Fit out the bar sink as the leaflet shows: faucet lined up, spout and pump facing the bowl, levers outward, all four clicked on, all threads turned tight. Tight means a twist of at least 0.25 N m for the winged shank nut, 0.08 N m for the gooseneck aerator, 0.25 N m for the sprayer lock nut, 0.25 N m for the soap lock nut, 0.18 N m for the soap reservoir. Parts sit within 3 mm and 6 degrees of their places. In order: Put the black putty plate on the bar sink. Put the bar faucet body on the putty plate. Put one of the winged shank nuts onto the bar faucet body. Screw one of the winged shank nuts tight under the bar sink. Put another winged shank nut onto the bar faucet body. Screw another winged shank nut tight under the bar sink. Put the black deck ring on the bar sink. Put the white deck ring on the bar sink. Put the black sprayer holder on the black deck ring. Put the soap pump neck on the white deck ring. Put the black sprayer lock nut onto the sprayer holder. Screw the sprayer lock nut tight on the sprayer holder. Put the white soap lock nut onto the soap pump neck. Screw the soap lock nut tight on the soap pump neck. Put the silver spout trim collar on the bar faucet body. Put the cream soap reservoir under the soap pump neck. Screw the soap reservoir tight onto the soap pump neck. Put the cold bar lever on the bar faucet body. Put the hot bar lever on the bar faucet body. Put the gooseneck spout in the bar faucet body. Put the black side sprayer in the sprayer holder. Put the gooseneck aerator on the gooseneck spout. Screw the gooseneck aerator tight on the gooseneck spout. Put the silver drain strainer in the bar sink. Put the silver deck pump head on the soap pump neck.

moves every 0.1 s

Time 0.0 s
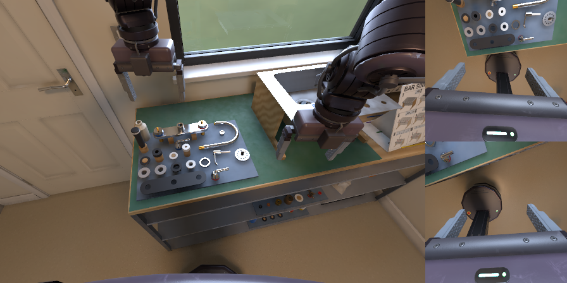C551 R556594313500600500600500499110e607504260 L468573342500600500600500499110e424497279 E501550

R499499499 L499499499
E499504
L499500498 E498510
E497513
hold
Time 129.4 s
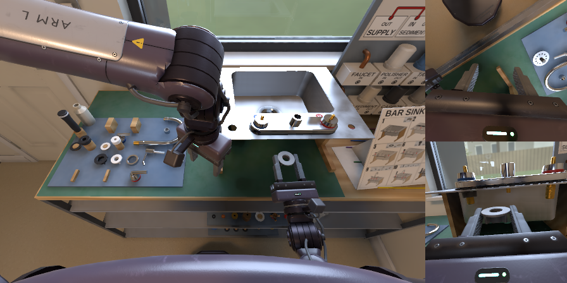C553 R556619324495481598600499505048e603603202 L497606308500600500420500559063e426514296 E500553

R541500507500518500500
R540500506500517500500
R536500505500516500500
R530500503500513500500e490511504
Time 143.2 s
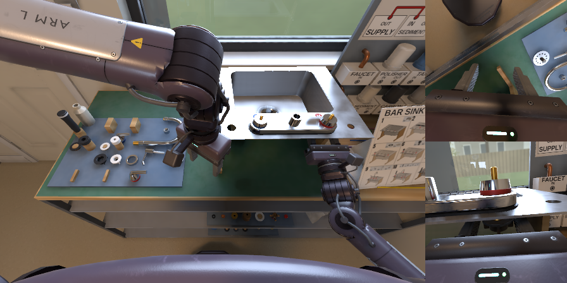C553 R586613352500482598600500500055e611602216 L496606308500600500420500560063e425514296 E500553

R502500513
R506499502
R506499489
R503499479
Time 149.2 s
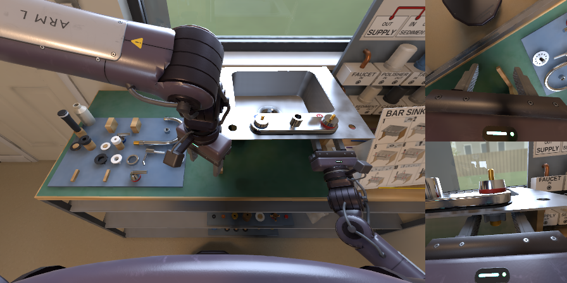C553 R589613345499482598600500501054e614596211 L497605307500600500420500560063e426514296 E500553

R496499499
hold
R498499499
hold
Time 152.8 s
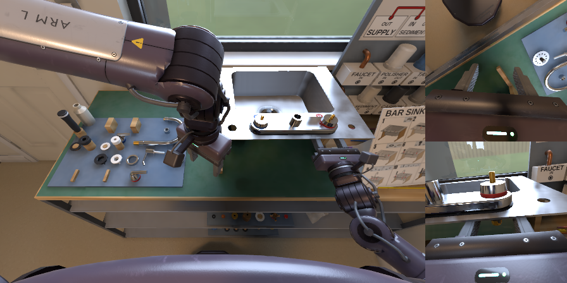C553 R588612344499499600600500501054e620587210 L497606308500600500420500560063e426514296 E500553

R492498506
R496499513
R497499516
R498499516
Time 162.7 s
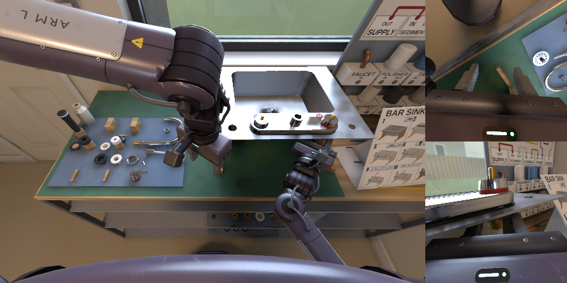C553 R591613348551480584585500448042e584622221 L497605307500600500420500559063e427514296 E500553

R497499500500483500500
R496499500500483500500
R496499499500483500494
R496499499500484500500
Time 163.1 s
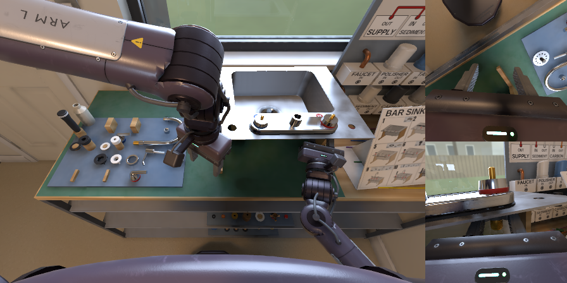C553 R590613349530481594595500470038e600611215 L497605307500600500420500560063e426514296 E500553

R497499499500490500494
hold
hold
hold
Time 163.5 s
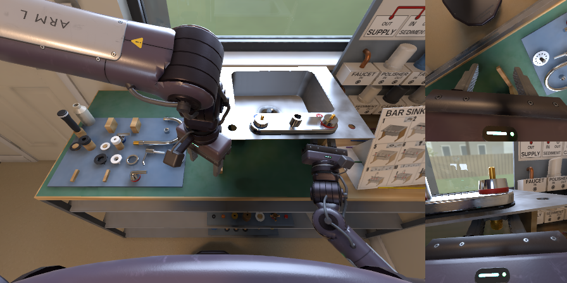C553 R589613349519481596598500481037e605608214 L497605307500600500420500560063e426514296 E500553

hold
R498498499501495500500
R497498499501491500504
hold
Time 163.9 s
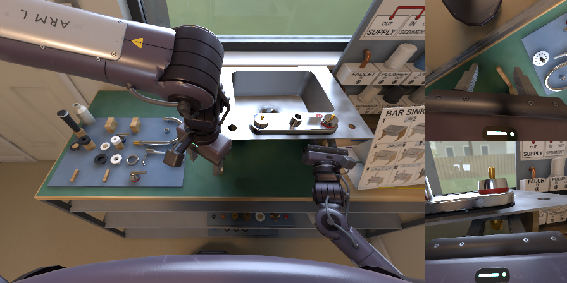C553 R589613348514480597599500485036e607606214 L497605307500600500420500559063e426514296 E500553

R498499499500496499500
hold
hold
R498499499500497500521
hold
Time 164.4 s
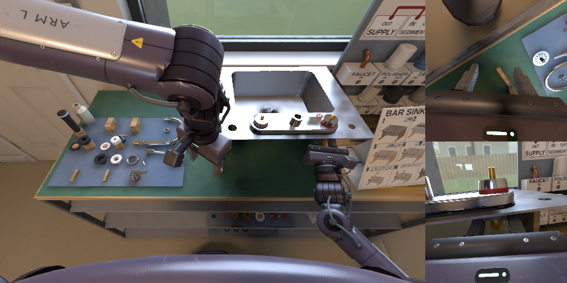C553 R589613349513481597599500486036e607606214 L497605307500600500420500560063e426514296 E500553

hold
hold
hold
hold
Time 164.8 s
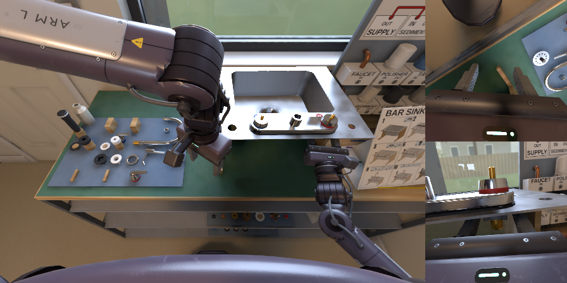C553 R588613349511481597599500488057e608605214 L497605307500600500420500560063e426514296 E500553

R499498498
R498499494
R498500488
R497501480
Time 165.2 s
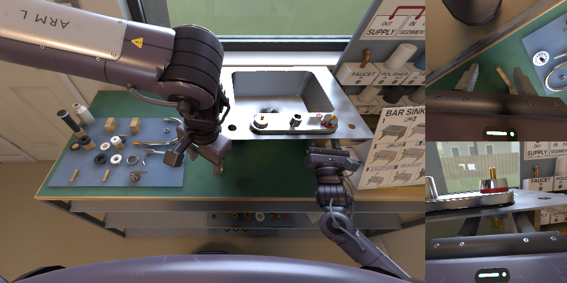C553 R588613346511481597599500489057e608603212 L497605307500600500420500559063e426514296 E500553

R496502475e504490487
R491504473501498499500
R485505473501495500500
R476506474500491500500
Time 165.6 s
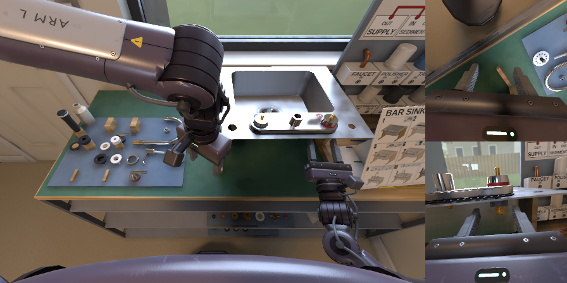C553 R585615335507480598600500493057e610598206 L497605308500600500420500560063e426514296 E500553

R468507476500487500500
R462509477500484500500
R458510478501482500500
R456510478501481500500
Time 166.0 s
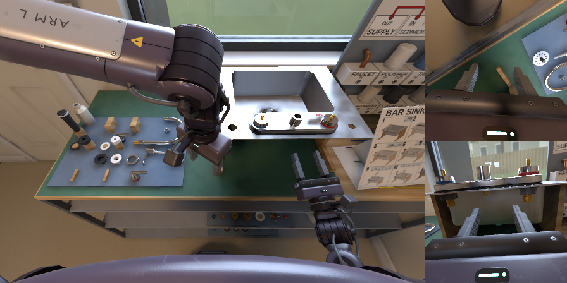C553 R569619325484480597599500516057e614592203 L497605308500600500420500559063e426514296 E500553

R456510478500481500500
R456508477500481500500
R456506477500481499500
R456502477500481499500
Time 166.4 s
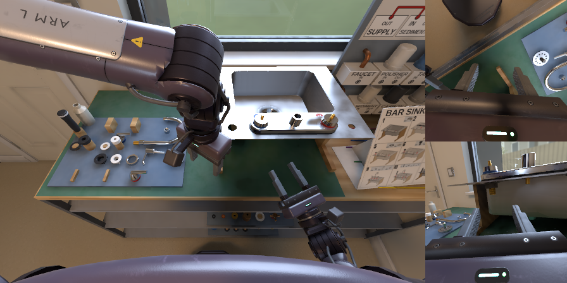C553 R552623316461480590592500540057e617588206 L497605308500600500420500559063e426514296 E500553

R457498476501481500500e511493516
R457495476501481500500
R457493476500481500500
R457491475500481500500
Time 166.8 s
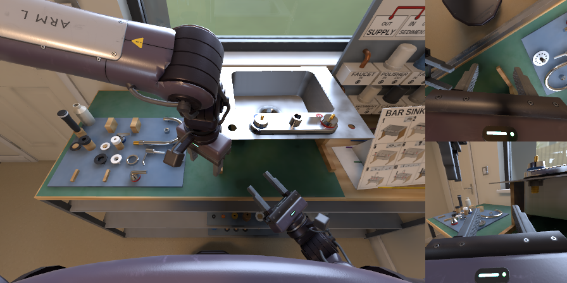C553 R530622304434480573574500567057e621586213 L497605308500600500420500560063e426514296 E500553

R458491475500482499500
R460491476500482499500
R464492478500483500500
R472494483500487500500
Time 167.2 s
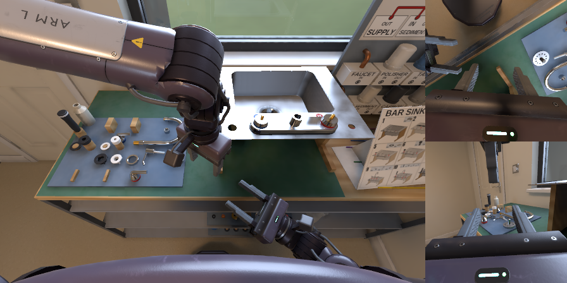C553 R513618294417480553554500584057e623587218 L497605308500600500420500560063e426514296 E500553

R480496488500491499500
R489498493
hold
hold
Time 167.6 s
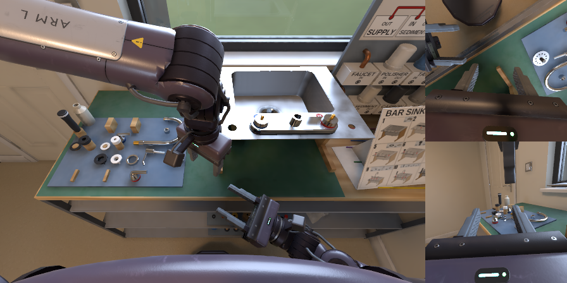C553 R508617291413480546547500588057e622588220 L497605308500600500420500560063e426514296 E500553

R499499499
L498500500500500500493
L490502502500497500500
L481504506500494500500
L469507510501492499500
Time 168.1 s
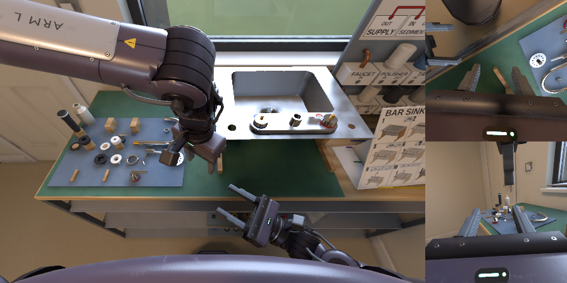C553 R508617291413480546547500588057e622588220 L493606309500600500417500556056e423515296 E500553

L460510514502489499500
L454512516502487499500
L452512517501486499500e465510485
L451512518501486500500
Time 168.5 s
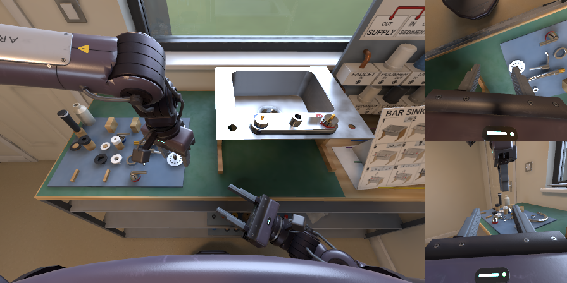C553 R508617291413481546547500588057e623588220 L477611315501600502409500542056e407520290 E500553

L451512518502486500500
L452513518502485500500
L451513518502485500500
L451513518502486500500e478512482
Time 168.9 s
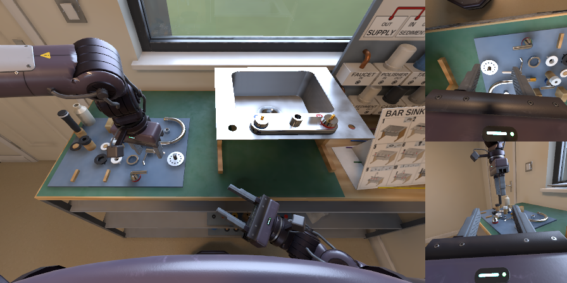C553 R508617291413481546547500588057e623588220 L452618325501600505402500518056e393527282 E500553

L451512518502486500500
L452511518503486500500
L452513517502486501500
L452513518502486501500
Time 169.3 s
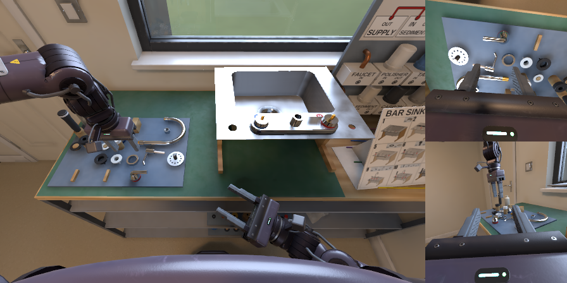C553 R508617291413481546547500588057e623588220 L433623332500600508400501498056e385532274 E500553

L452512518502486501500e492507491
L452512518502486501500e493511494
L452511518502486501500e493514495
L452512517502486501500
